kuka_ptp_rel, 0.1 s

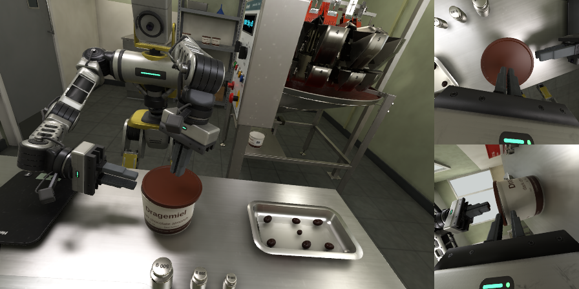R joints 61 5 -36 49 -71 66 17, 601 67 1002, 7 99 -15, -1 -15 -99, 18. L joints 118 -17 131 41 59 89 -47, 610 172 1055, 7 -16 -98, -54 -84 10, 4. Torso joints 368. Camera 1008 204 1355, -86 10 -50, 2 99 15

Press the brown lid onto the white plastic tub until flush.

R: PTP_REL {A1 -0.34, A2 -0.49, A3 -0.30, A4 -0.99, A5 -0.15, A6 -0.25, A7 -1.16}
R: GRIP(7.9)
L: PTP_REL {A1 -1.93, A2 1.01, A3 -1.27, A4 -3.23, A5 -1.54, A6 1.01, A7 1.35}
L: GRIP(0.0)
